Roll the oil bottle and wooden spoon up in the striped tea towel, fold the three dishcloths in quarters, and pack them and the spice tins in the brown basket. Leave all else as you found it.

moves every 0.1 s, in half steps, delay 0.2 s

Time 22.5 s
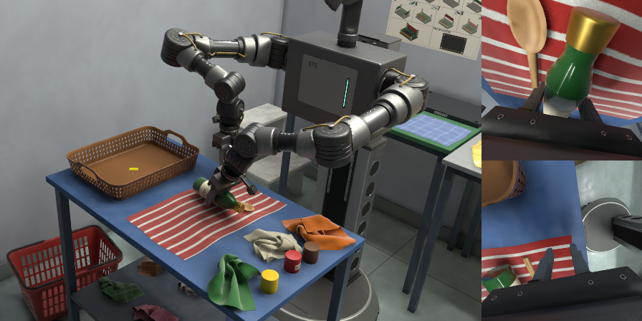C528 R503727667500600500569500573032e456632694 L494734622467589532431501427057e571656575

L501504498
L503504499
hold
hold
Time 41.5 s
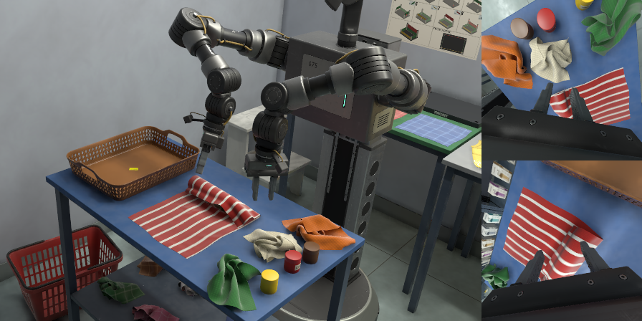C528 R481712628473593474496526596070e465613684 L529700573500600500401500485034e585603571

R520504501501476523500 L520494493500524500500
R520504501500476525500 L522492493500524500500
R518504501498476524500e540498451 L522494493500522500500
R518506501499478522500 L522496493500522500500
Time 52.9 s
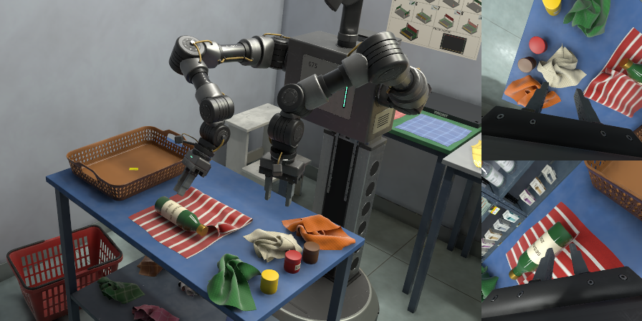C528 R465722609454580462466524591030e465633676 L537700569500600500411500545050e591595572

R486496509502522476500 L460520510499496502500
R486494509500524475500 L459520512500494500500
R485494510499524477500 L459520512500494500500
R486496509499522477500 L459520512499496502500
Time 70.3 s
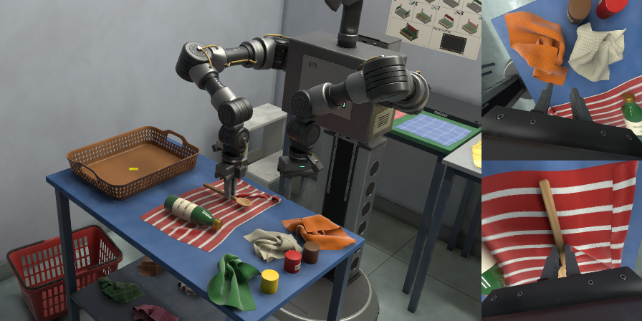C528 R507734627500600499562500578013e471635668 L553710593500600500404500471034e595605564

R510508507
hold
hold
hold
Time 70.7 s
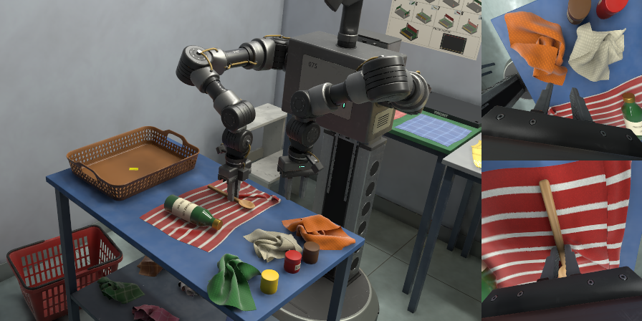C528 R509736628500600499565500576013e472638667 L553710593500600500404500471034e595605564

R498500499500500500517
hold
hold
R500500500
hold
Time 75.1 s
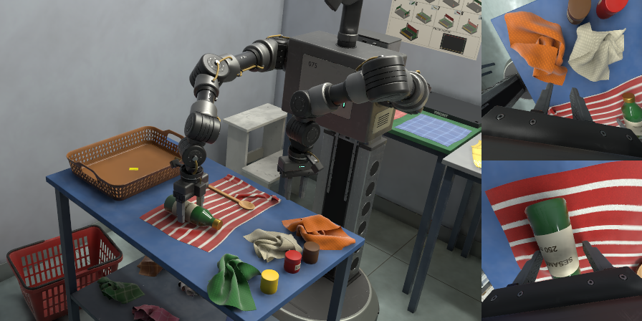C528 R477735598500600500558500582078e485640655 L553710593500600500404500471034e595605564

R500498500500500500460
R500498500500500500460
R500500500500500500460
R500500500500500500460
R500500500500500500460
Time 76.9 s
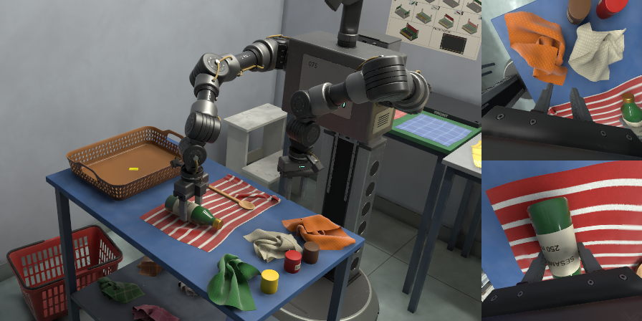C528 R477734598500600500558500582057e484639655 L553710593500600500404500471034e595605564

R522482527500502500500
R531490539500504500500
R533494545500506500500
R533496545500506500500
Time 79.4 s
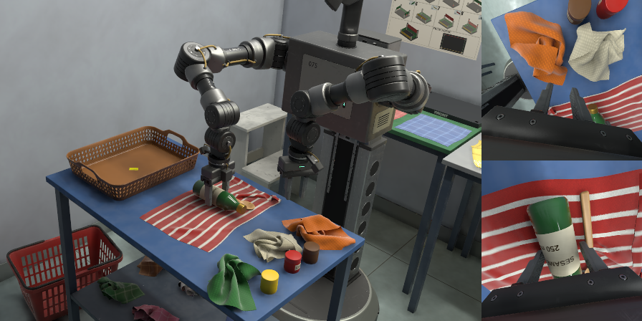C528 R496735622500600500564500577068e470636669 L553710593500600500404500471034e595605564

R501432503 L495512538500476500500
R502440501 L494510536499478502500
R502464501 L498508521500486500500
hold
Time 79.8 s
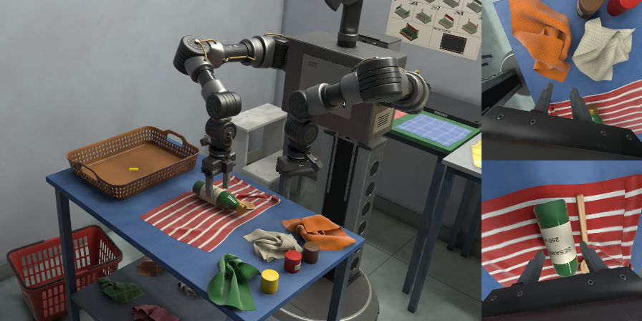C528 R496725622500600499564501577068e469630671 L553712598500600500408500460034e591607566

L501500498500500500500
R500500500
R502500505502500501460 L498500504500500500504
R508504532500502500460 L494510524500492500500
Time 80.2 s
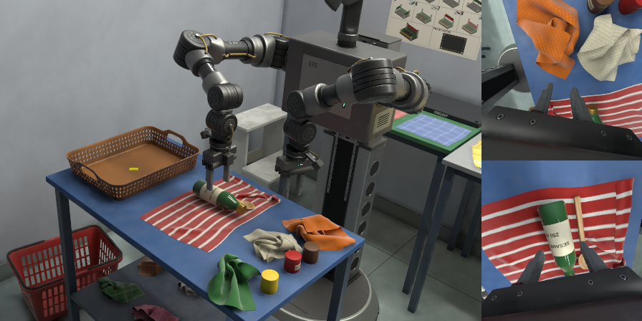C528 R496721622500600499564500577068e469627671 L552713601500600500411500455034e589608567

R514510558500504500460e477500531 L488522543500486500500
R516514572500504500460e475502534 L486526556500482500500
R517512575500502500474 L485526558500482500500
R519512574501502498500 L486526556499482502500
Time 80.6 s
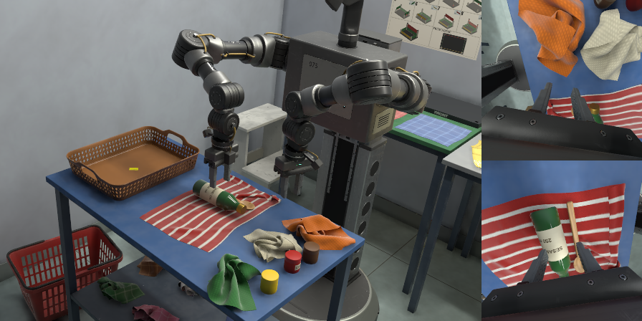C528 R498722628500600500565500576048e467627675 L551716605500600500413500450038e584610569

R521512570 L487528554499482502500
R519514569502504501500 L487526554500482500500
R518514571 L484526555500482500500
R519514574501502498500 L484526555502482501500e459526539
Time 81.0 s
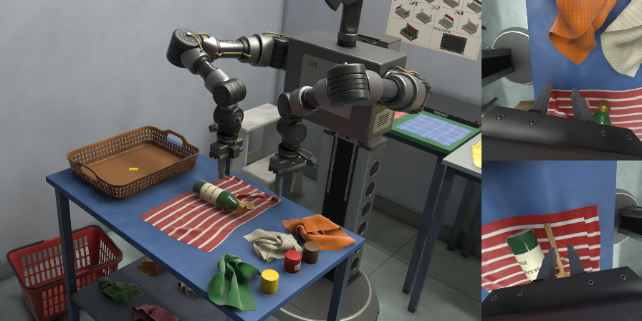C528 R502725644500600500567500575022e462629682 L548722618500600499421499439038e573615576

R517514570501502498500 L488528552502482501500e462524541
R512518545 L491528534e473522529
R506524519 L498528512e486526513
R504526502 L500526500e494526499
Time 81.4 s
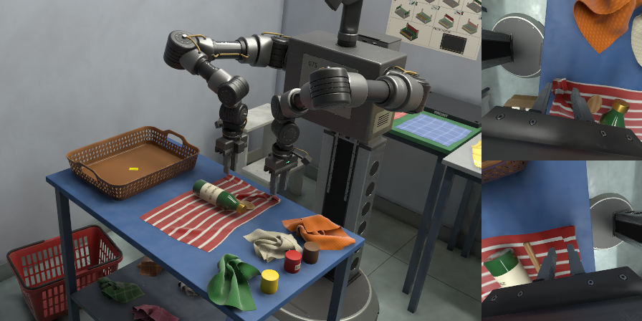C528 R506728660500600500568500573022e459632687 L545727629500600500430500428038e564621584

R502526501 L501526498e494524503
R503526504 L499526502e494522503
R502524505 L498524504
R501514503 L499514502
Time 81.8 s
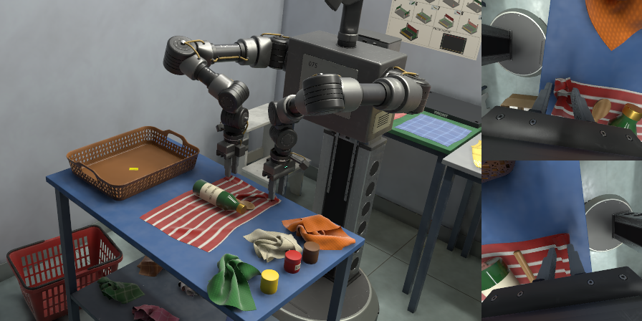C528 R507733662500600501568499573022e458637687 L544733631500600500431500428038e562626586

R500506500
hold
hold
hold
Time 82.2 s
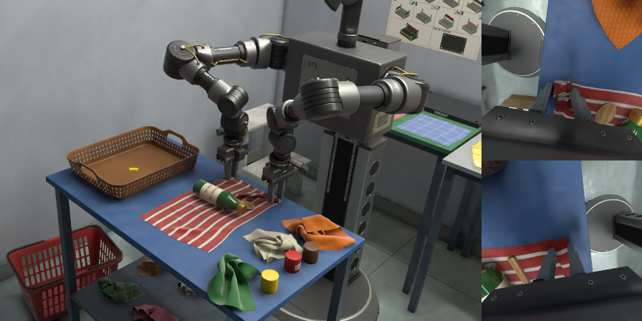C528 R507737663500600501568499573022e458641687 L544737631500600500431500428038e561629586

R500500500 L500500500
R500502500 L500502500
R500504500 L500504500
R500506500 L500506500
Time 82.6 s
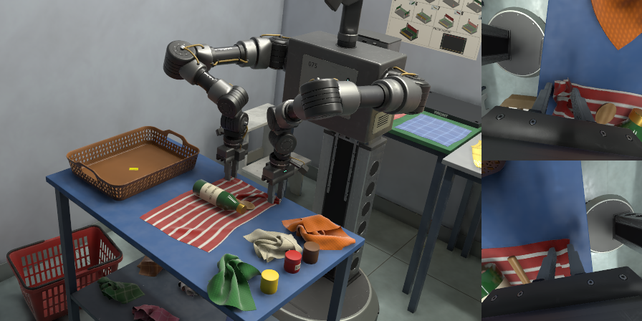C528 R507737663500600500568500573022e458641687 L544737631500600500431500428038e561629586

R500506500
R502504501 L500504500
R502504501 L500506500
R500504500
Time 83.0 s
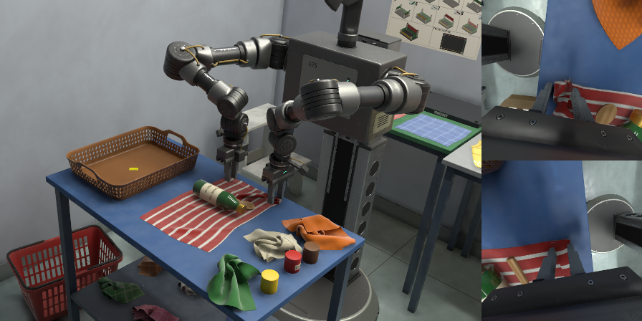C528 R507738663500600500568500573022e458642687 L544738631500600500431500428038e561630586

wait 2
R500504500500502500497 L500504500500500500497
hold
R500504500500500500500
R500504500500500500497 L502504501501500498497
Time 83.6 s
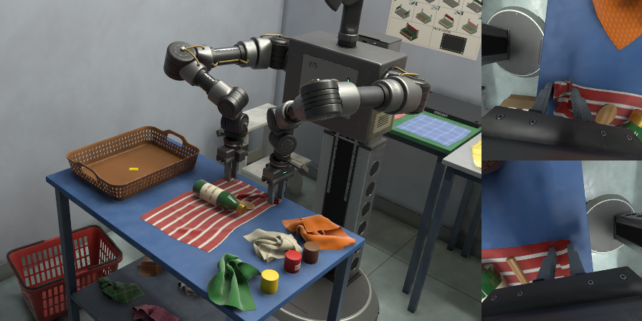C528 R507738663500600500569500573022e458642687 L544738631499600500431499428038e561630586

hold
R500506500500500500497 L502504501501500498497
hold
R500504500500500500497 L501506498500500500497
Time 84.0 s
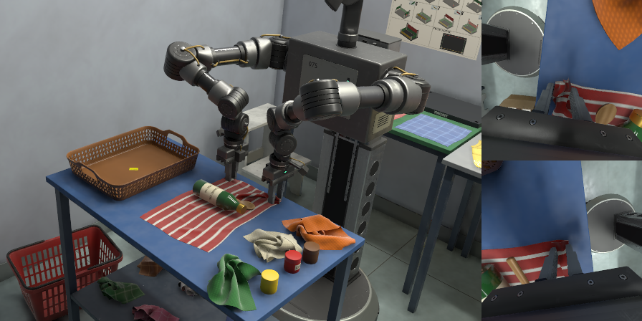C528 R507738663500600500569500572017e458642687 L544738631499600499431499428032e561630586

hold
R499504502501500498497 L502504501501500498497
hold
R498506499500500500497 L500504500501500498497
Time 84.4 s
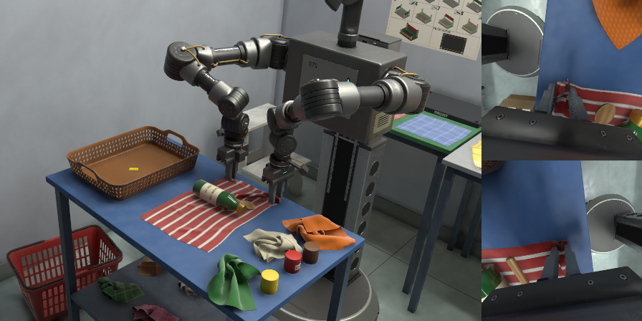C528 R507738663499600500569500573013e459642686 L544738631499600499431499428027e561630586

hold
L502506501501500498497
R498504499
R500504500500500500497 L502504501500500500497
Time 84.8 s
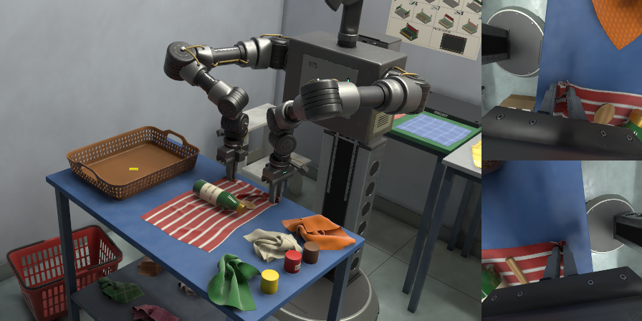C528 R507738663500600500569500573008e458642687 L544738631499600499431499427022e561630586

hold
L502506501501500498497
hold
L503504499501500498497
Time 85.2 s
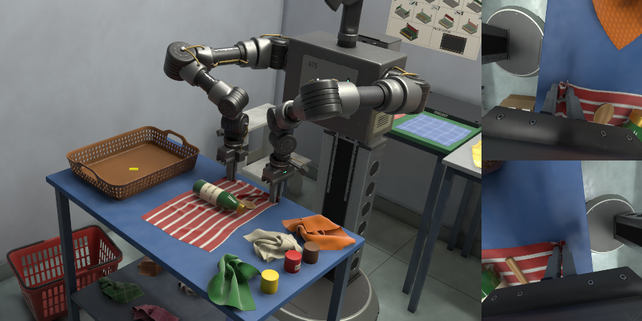C528 R507738663500600501569500573005e458642687 L544738631499600499431499427017e561630586

R498506499500500500507
L502506501501500498497
hold
R500504500 L502504501500500500497
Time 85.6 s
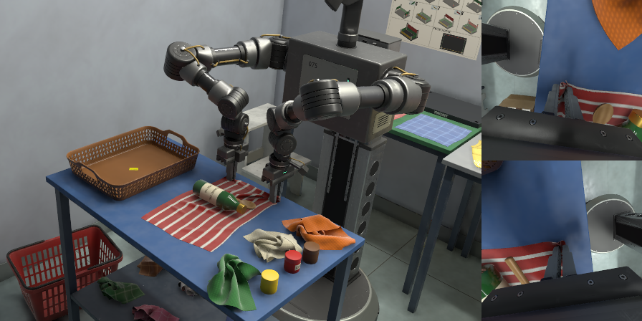C528 R507738663500600501569500573005e458642687 L544738631499600500431499427013e561630586

hold
hold
hold
L503506499
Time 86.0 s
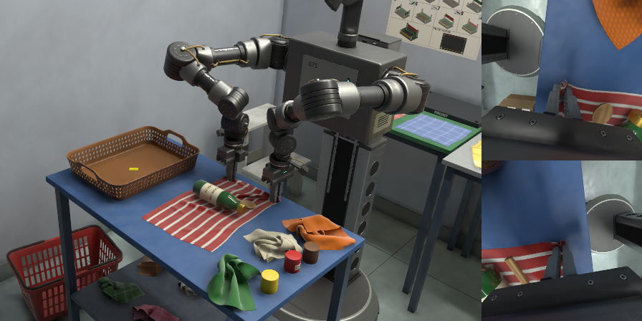C528 R507738663500600500569500573006e459642687 L544738631499600499431499427010e561630586

R500506500
hold
L502504501
R500504500
L502506501
hold
hold
hold
R500506500 L503504499
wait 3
R495486497500500500490 L498486495501500498495
R490468493 L496468491502500496495
R490458490 L493458487502500496495
R490456490 L493458487
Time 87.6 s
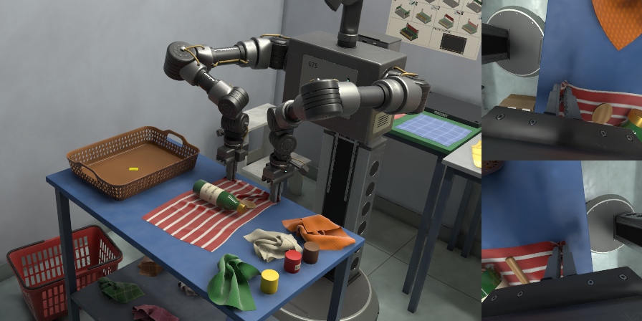C528 R506737663500600500569500573003e458641687 L544736631499600500431499427009e562629586

R485458485 L489460483
R481464481499500497500 L484464480
R477468479 L480466478
R477466479500500500500 L480466478
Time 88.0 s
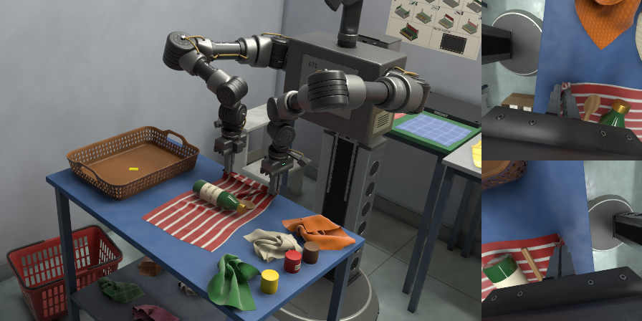C528 R504727660500600500569500573002e458633689 L542727628501600500431501427007e565622584

R479466480 L481466476
R480466478 L482468474
R477474476503500499500 L478474473502500496500
R473482474505500496500e504482500 L475482471505500496500
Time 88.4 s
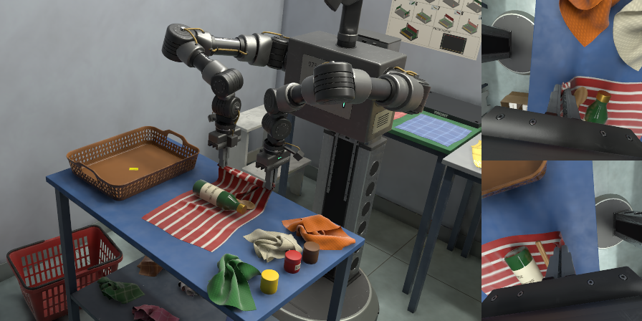C528 R499720655501600500569500573002e457627692 L537720623501600501431501427007e568616582

R472486471506500494500e503486499 L473486470506500494500
R472486471506500494500e508478493 L475486471506500494500
R474486472507500495500e511470488 L475486471506500494500
R474484472506500497500e513476484 L475486471505500496500
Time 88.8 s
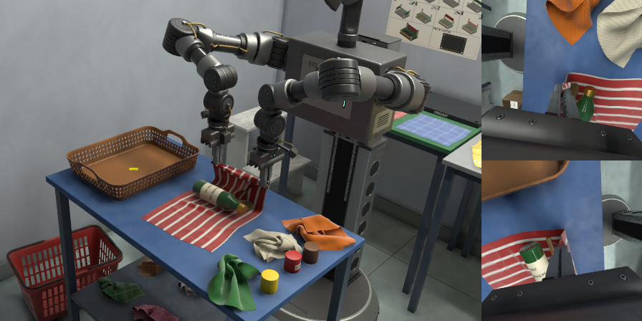C528 R494715650503600503568495573002e458623693 L532715617504600504431505427006e570613580

R472484471505500496500e512482486 L475484471505500496500
R472488471506500494500e511490483 L475486471506500494500
R472498471508500493500e510504478 L475498471506500492500
R474510472508500493500e512514470 L475510471508500493500
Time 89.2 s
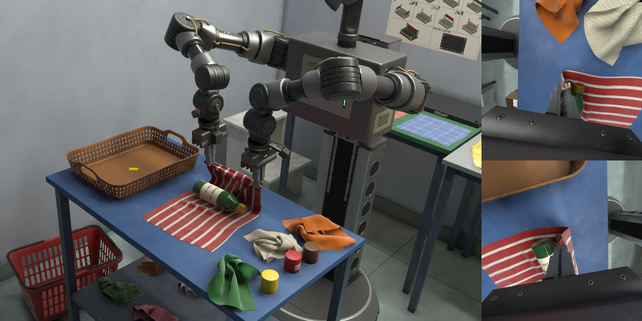C528 R488712644507599507568490572002e460618690 L527712610508599508432511428006e570612581

R474516472508500493500 L475516471508500493500
R472514471508500493500 L473516470509500491500
R472514471509500491500 L475516471509500491500
R474516472509500491500 L475516471509500491500
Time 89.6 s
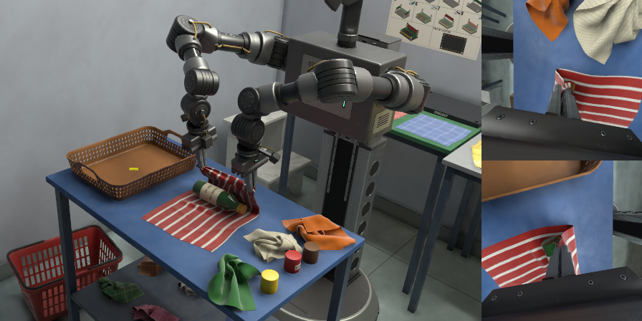C528 R482713638513598513567481572002e463620684 L521713604513598513433519429006e568615583

R477522479509500491500 L479522475509500491500
R482528483512500491500 L485528478510500490500
R483530484512500491500 L488530480510500490500
R483530484512500491500 L487528482510500490500
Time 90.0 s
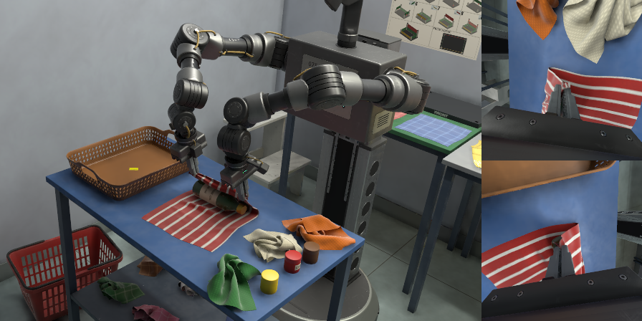C528 R476717632520596520566472570002e468624675 L516717598520596521434529430006e561622588

R491518488 L492518489
L496506498
hold
hold
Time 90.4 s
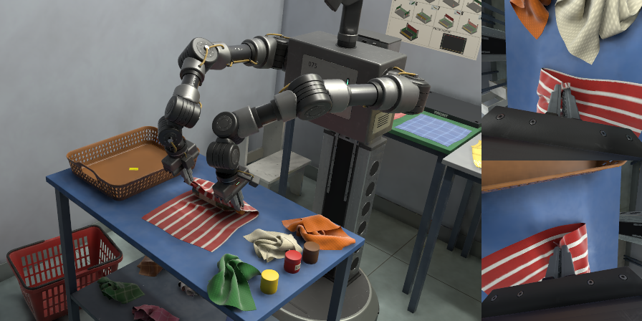C528 R473723629526593527563462567002e475631664 L513723594527592527437538433006e555632596

hold
hold
L501500498
R500500500 L501500498
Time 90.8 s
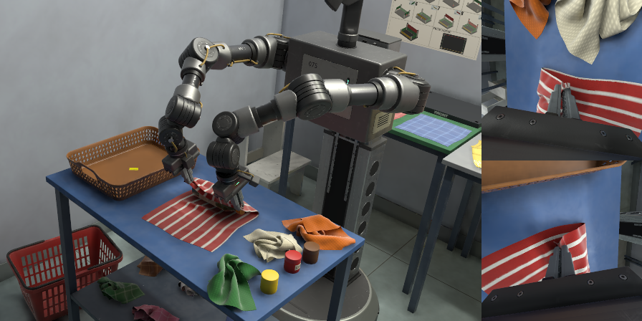C528 R473722629526593527564463567002e475631664 L513723594526593527436538433006e555632596

hold
hold
hold
R498502499500500500538 L500502500500500500528
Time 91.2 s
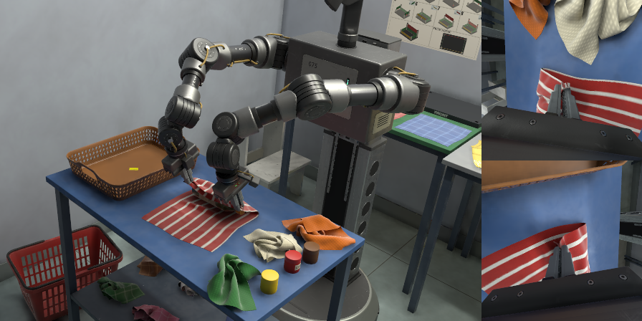C528 R473723629526593527564463567002e475631664 L513723594526593527436538433006e555632596

R498502499 L498502499
R499504497 L499502497
R499502497 L497502496
R494492494495500504500 L495492493495500504500
R490480490490500510500 L490482490490500510500
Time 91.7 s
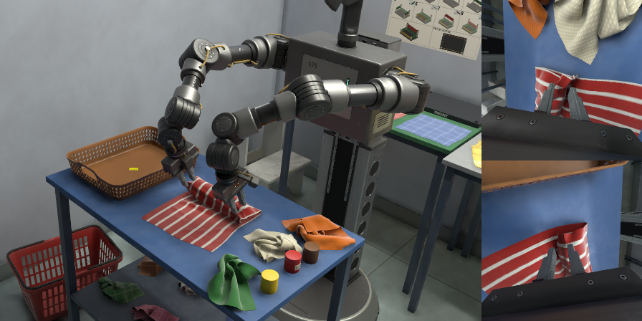C528 R473723628526593527564463568030e476632663 L513723594526593527437538433034e555632596

R489474487486500513500 L489474487486500513500
R489474487484500512500 L488474489485500515500
R487474486486500513500 L487474486487500516500
R491478488486500513500 L492476485488500514500e521476473
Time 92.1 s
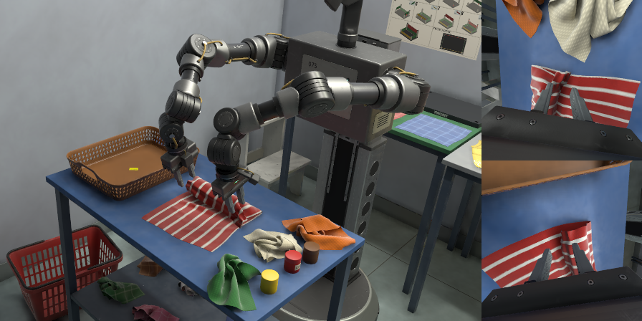C528 R471720626520596522566471570040e473628667 L511720592521595521434530431034e557628594

R511486497485500515500 L519476476488500509500e538472455
R533494506483498516500 L548476469491500509500
R543494509482498517500 L563476468493500510500
R544494510482498517500 L564476469494500508500
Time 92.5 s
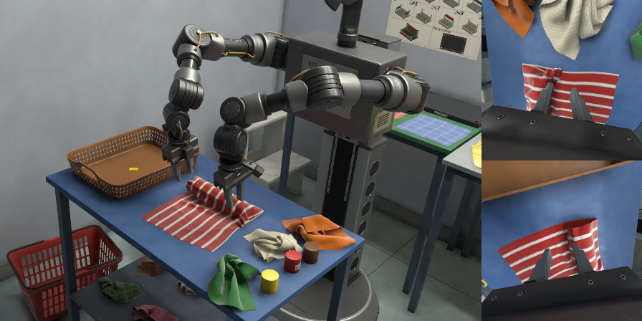C528 R470716624510599511568485572040e468623674 L511715588511599512432516428034e563621586

R544496510482498517500 L563476468492500507500
R543498512482498517500e494486515 L562476465492500507500
R543496512482496517500e503482504 L563476468492500507500
R542496511483496516500e502490501 L563478468492500507500
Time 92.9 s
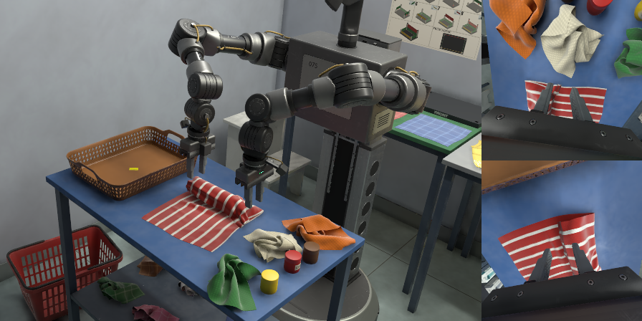C528 R480715627497600497567504574040e464621681 L525710581505600505431507428034e578613573

R528496508489498508500e504498497 L538486480
R510500503496500503500
hold
hold
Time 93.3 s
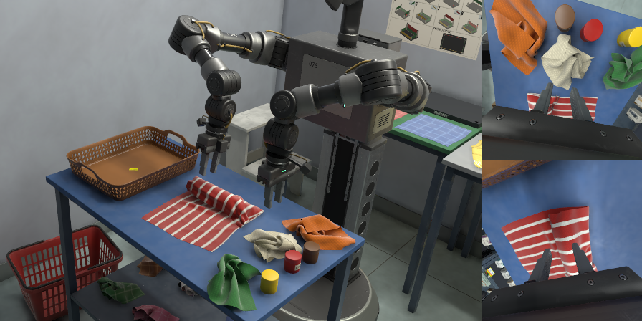C528 R488714629486598485564520574040e464618682 L536705575499600500431500427034e591608565

hold
hold
R504498502 L504498500
R502498501 L504498502
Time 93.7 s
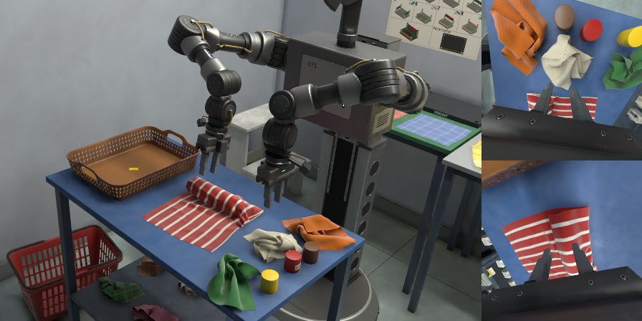C528 R487714629486598485565520574040e464618682 L536706575500600500431500427034e591608565

hold
hold
hold
R514508494496500503536
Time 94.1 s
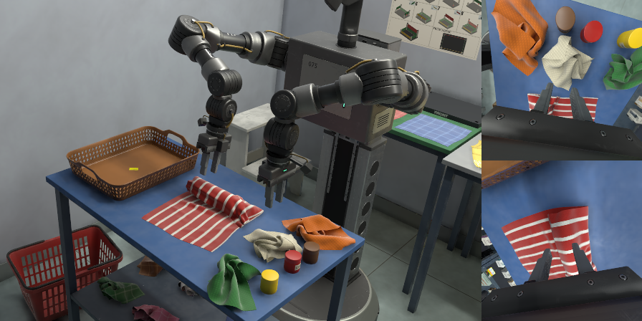C528 R488714629486598485565520574040e464618682 L537705575500600500431500427034e591608565

R526518489493498505500
R533524486493498505500
R531522485493498505500
R531522485492498507500
